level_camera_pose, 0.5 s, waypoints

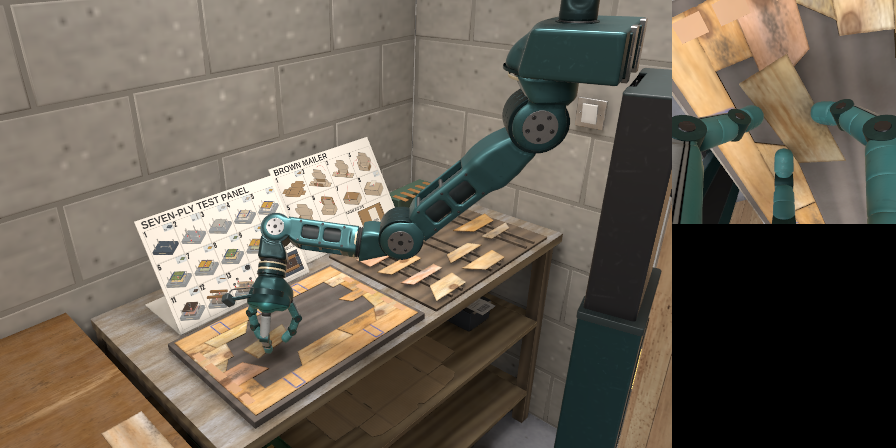R -166 783 1037, -6 100 -2, 13 3 99, 47, tips 0 -29 151, 31 18 152, -26 15 152. Base. Camera 867, -1 44 90, 100 3 0
R458696509494600498513503599047t500500500i500500500m500500500 B500500500

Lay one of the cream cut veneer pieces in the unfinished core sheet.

R463702499504600495532504595032t500501500i493497498m504498499 B500500499
